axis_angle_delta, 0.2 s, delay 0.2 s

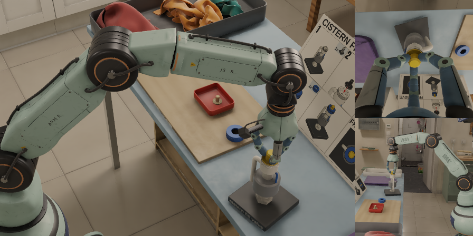R 526 -223 190, 0 1 -100, 44 90 1, 18, tips 0 -16 146, 17 9 146, -13 7 146. Base. Camera -10 -906 1131, 28 66 -70, 91 -40 -1

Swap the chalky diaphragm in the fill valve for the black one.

position: 0.0 0.0 0.0; rotation: -0.03 -0.05 1.00 0.4; gripper: 1.7; thumb: 0.0 -0.1 0.0; index: 0.1 0.0 0.0; middle: -0.1 0.0 0.0
